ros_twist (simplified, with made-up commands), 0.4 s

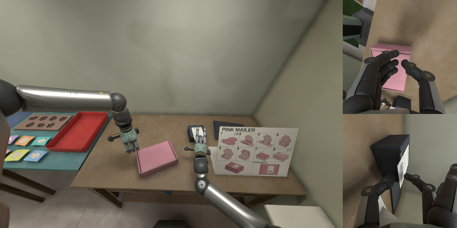R 611 -197 76, 94 -20 -29, 30 2 96, 17, tips 0 -18 145, 23 103 129, 0 17 146, -23 98 133. L 500 218 153, -10 -3 -99, 92 37 -11, 5, tips 0 12 145, 23 -11 147, 0 -10 146, -23 -11 147. Base. Head 0 41. Camera 139 0 732, 75 0 -66, 0 -100 0

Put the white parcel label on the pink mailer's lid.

right_twist: {linear: {x: 0.008, y: 0.000, z: 0.000}, angular: {x: 0.00, y: 0.00, z: 0.00}}
right_gripper: {position: 0.019}
right_thumb: {thumb_x: 0.000, thumb_y: 0.003, thumb_z: -0.001}
right_index: {index_x: 0.000, index_y: 0.000, index_z: 0.000}
right_middle: {middle_x: 0.000, middle_y: -0.003, middle_z: -0.001}
right_ring: {ring_x: 0.000, ring_y: 0.002, ring_z: -0.002}
left_twist: {linear: {x: 0.000, y: 0.000, z: 0.000}, angular: {x: 0.00, y: 0.00, z: 0.00}}
left_gripper: {position: 0.005}
left_thumb: {thumb_x: 0.000, thumb_y: 0.000, thumb_z: 0.000}
left_index: {index_x: 0.000, index_y: 0.000, index_z: 0.000}
left_middle: {middle_x: 0.000, middle_y: 0.000, middle_z: 0.000}
left_ring: {ring_x: 0.000, ring_y: 0.000, ring_z: 0.000}
cmd_vel: {linear: {x: 0.000, y: 0.000}, angular: {z: 0.000}}
head: {pan: 0.00, tilt: 0.00}
